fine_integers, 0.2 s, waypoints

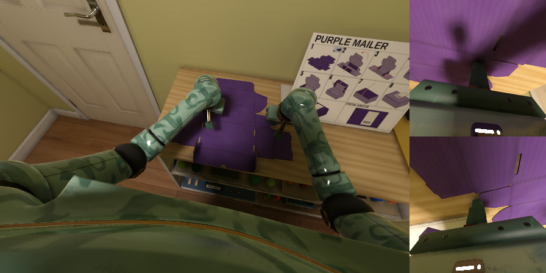R 542 -188 15, 33 -1 -94, 0 100 -2, 0. L 534 80 17, 35 0 -94, -2 100 0, 0. Base. Camera 123 13 570, 47 10 -88, 21 -98 0
54227,-18763,1483,-22,28010,-216,0,53406,8008,1748,-277,27888,11,0,0,0,0

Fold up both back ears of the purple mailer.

54248,-17251,4093,-55,28013,-3,0,53345,7876,1118,-280,27961,-83,0,-1,28,15
